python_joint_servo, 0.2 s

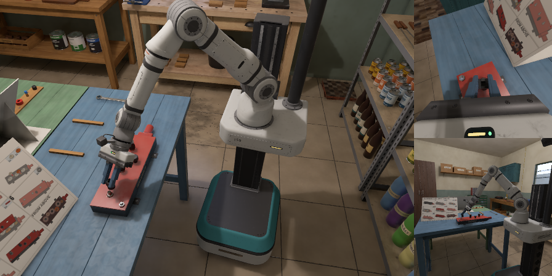R joints 50 39 110 99 24 50, 526 -419 100, 64 -14 -75, -22 -98 0, 21. Torso joints 551. Base. Camera 1042 67 898, -70 -19 -68, -27 96 1
arm.servo_j([0.875, 0.685, 1.921, 1.735, 0.418, 0.868])
arm.gripper.move(0.021)
torso.move(0.551)
base.move(0.000, 0.000, 0.000)

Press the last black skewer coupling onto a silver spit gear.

arm.servo_j([0.867, 0.693, 1.906, 1.729, 0.413, 0.883])
arm.gripper.move(0.009)
